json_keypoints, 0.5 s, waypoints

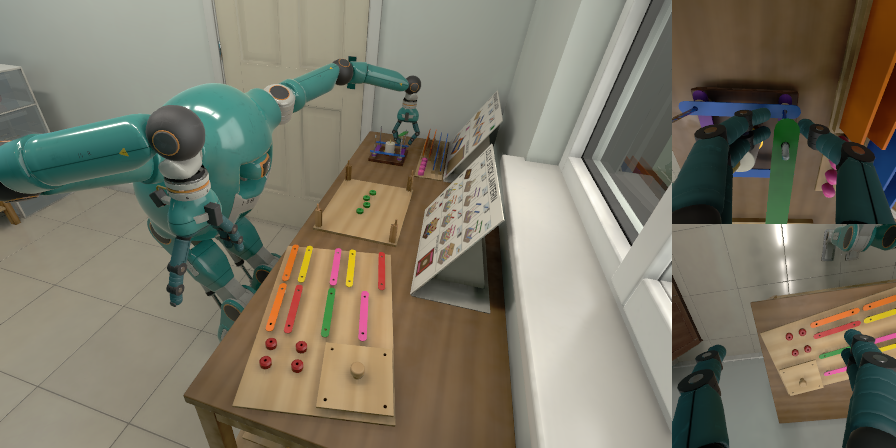R 365 -471 251, 0 0 -100, 0 100 0, 126, tips 0 -75 146, 12 74 147, -12 74 147. L 444 702 67, 1 0 -100, 100 7 1, 29, tips 0 24 146, 12 -23 147, -12 -23 146. Base. Camera 733 -819 666, -30 76 -57, 92 38 3
{"right": {"points": [365.4, -471.0, 371.0, 365.3, -544.1, 251.0, 365.5, -398.0, 251.0], "thumb": [0.0, -74.9, 145.6], "index": [11.5, 73.7, 146.7], "middle": [-11.5, 73.6, 146.7]}, "left": {"points": [443.1, 701.9, 186.6, 468.7, 703.3, 66.7, 419.3, 699.9, 66.4], "thumb": [0.0, 23.9, 145.5], "index": [11.5, -22.7, 146.6], "middle": [-11.5, -22.5, 146.3]}, "base": [0.0, 0.0, 0.000]}

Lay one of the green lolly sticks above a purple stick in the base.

{"right": {"points": [365.3, -471.0, 370.7, 365.2, -544.0, 250.7, 365.4, -397.9, 250.7]}, "left": {"points": [442.9, 700.5, 255.9, 468.5, 701.8, 136.1, 419.2, 698.4, 135.7], "thumb": [0.0, 23.7, 145.4], "index": [11.5, -22.9, 146.6], "middle": [-11.5, -22.6, 146.3]}, "base": [0.0, -0.1, 0.000]}
